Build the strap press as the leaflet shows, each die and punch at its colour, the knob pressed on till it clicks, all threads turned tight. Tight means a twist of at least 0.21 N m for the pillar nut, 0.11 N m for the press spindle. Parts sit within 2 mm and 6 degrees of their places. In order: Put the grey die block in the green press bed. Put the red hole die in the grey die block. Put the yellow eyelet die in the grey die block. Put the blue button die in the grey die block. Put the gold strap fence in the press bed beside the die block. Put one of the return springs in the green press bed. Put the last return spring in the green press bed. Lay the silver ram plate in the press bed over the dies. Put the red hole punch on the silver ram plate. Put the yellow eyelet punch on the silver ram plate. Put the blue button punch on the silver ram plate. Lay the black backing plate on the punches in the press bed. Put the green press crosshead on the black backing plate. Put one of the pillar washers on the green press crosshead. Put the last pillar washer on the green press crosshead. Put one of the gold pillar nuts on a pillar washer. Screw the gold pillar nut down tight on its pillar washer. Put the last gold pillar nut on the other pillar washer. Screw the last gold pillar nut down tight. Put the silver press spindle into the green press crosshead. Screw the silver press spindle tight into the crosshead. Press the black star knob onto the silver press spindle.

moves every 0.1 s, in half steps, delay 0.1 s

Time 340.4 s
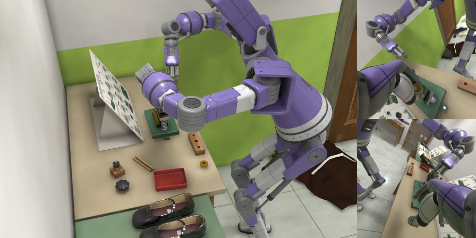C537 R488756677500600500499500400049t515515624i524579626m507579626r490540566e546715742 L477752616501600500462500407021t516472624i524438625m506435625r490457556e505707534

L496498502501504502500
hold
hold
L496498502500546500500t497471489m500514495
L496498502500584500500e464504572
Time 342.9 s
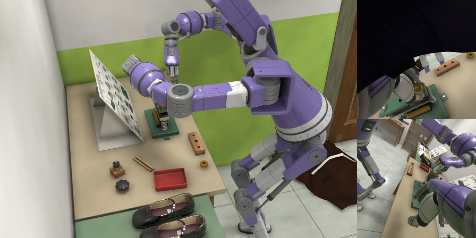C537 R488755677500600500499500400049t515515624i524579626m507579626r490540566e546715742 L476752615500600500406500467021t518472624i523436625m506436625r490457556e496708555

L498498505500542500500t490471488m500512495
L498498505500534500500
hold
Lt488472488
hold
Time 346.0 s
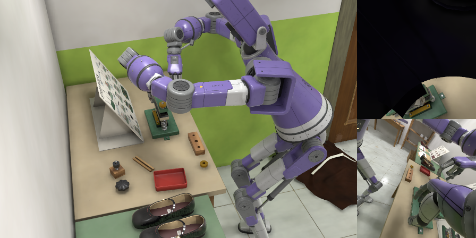C537 R493757657500600501499501400048t515516624i524578626m507578626r490540566e538718738 L473743612499600500406499466043t515482624i523424625m506424625r490460566e496703555

R526508393 L483486477502462499500
R526508393 L482488475500464500500
R527510394 L485492476500464500500
R525508395e433510430 L483492477500464500500
R526508393e433510418 L482494475500462500500
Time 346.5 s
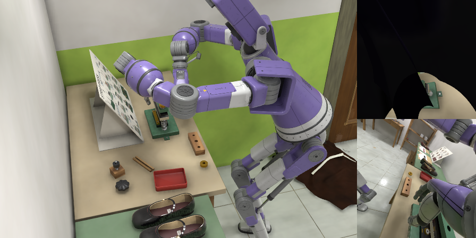C537 R500759625500600501499501400048t515516624i524578626m507578626r490540566e516722720 L468740605500600500425500433043t515482624i523424625m506424625r490460566e500702543

R526510393e439510412 L484496475500462500500
R527512390e444510405 L484496475500462500500
R526514393e452512403 L483496477500464500500
R525516395e461514398 L483498477500464500500
R524516396e470514398 L485498476500464500500
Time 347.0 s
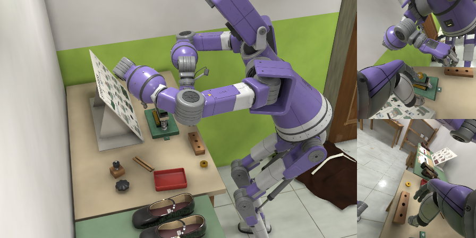C537 R507763597500600501499501400047t515516624i524578626m507578626r490540566e501725694 L464739599500600500452500412043t515482624i523424625m506424625r490460566e505702534

R524520394e478516396 L484498475500462500500
R525524395e487518396 L482498475500462500500
R526532400e497520402 L483500477501462502500
R523536408e504522411 L483500477501464502500
R515538435e508522439 L485500476500464500500
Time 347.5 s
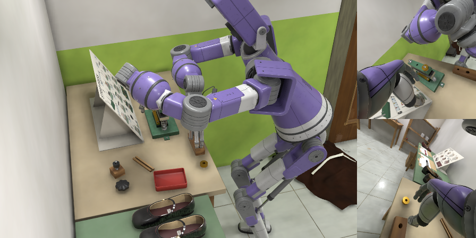C537 R513769572500600501499501400047t515516624i524578626m507578626r490540566e498728671 L460738593500600500482500402043t515482624i523424625m506424625r490460566e509701528

R508536464 L483502477500464500500
R502522483 L483500477500462500500e522492474
R500508496 L482502475500462500500e522490474
R498502501498500501500 L484502475501462502500
L483502477501462502500
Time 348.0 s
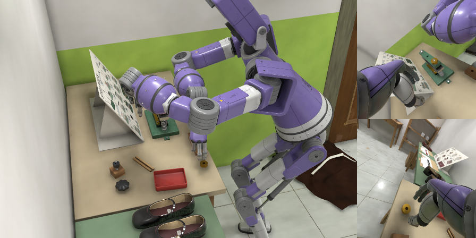C537 R515775564500600501499501400047t515516624i524578626m507578626r490540566e499731661 L455739587500600500517500401043t515482624i523424625m506424625r490460566e514700521

L483502477500464500500
L483504477500464500500
L483504477500464500500
L485504476500464500500
L484504475500462500500e517492486
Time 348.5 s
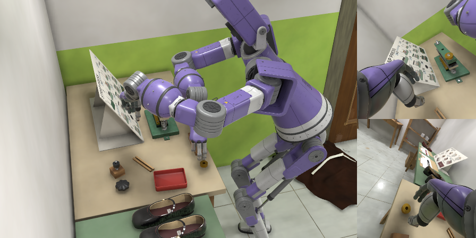C537 R515775564500600500499500400047t515516624i524578626m507578626r490540566e499732662 L450740580500600500552500415043t515482624i523424625m506424625r490460566e520699515

L483506477500464500500e515488490
R500500500 L483506477500464500500
L483508477500462500500
L482506475498462501500
L485508476498464501500
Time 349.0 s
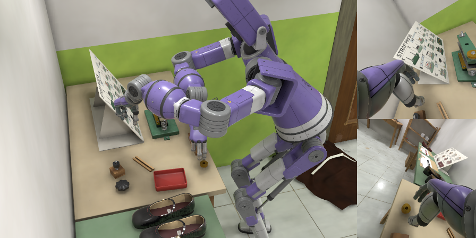C537 R515775564500600500499500400047t515516624i524578626m507578626r490540566e499732662 L446742573500600500578500438043t515482624i523424625m506424625r490460566e523697513

L483510477500464500500
L483514477500464500500
L485516481500470500500
L491516487500478500500
hold
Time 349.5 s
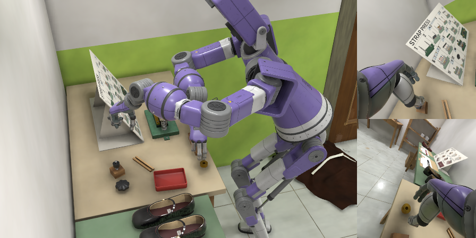C537 R515775564500600500499500400047t515516624i524578626m507578626r490540566e499732662 L442745568501600500593500463043t515482624i523424625m506424625r490460566e523698513

L499504498498496501500
hold
hold
hold
R507524492
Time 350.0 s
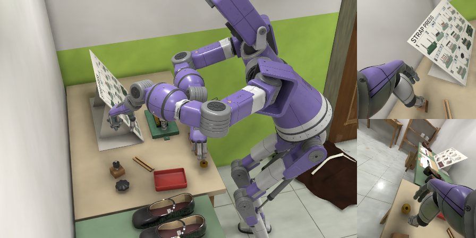C537 R515775564500600500499500400047t515516624i524578626m507578626r490540566e499732662 L442746568500600500594500465043t515482624i523424625m506424625r490460566e523698513

R515548485
R514550488499500498500
R506536494t500503500i500497500m500496500
R500528500t500505500i500495500m500494500
R500524500i500495500m500494500e510524501
